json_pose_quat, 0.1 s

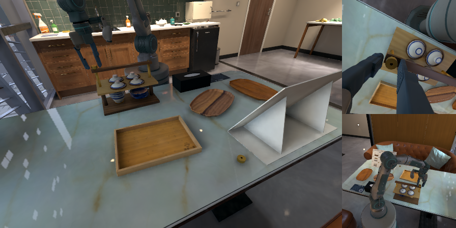R 206 -427 973, 2 10 -99, 24 97 10, 37. Base. Camera 988 -703 1187, -60 57 -56, 71 71 -3
{"arm": {"position": [0.206, -0.427, 0.973], "rotation": [0.006, 0.122, 0.991, 0.050], "gripper": 0.037}, "base": [0.000, 0.000, 0.000]}

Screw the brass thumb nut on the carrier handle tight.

{"arm": {"position": [0.198, -0.428, 0.973], "rotation": [-0.009, -0.122, 0.991, 0.055]}}
